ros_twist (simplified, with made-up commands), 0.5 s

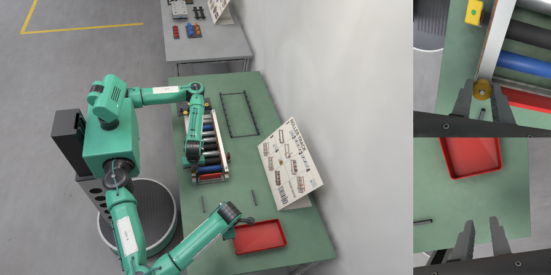R 489 -479 192, 0 0 -100, -2 -100 0, 22. L 409 -107 102, 0 0 -100, 100 5 0, 25. Base. Camera 312 -827 1350, 13 59 -80, 98 -18 3

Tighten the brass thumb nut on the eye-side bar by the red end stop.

right_twist: {linear: {x: 0.000, y: 0.000, z: 0.000}, angular: {x: 0.00, y: 0.00, z: 0.00}}
right_gripper: {position: 0.022}
left_twist: {linear: {x: -0.001, y: 0.001, z: -0.001}, angular: {x: 0.00, y: 0.00, z: 0.48}}
left_gripper: {position: 0.036}
cmd_vel: {linear: {x: 0.000, y: 0.000}, angular: {z: 0.000}}
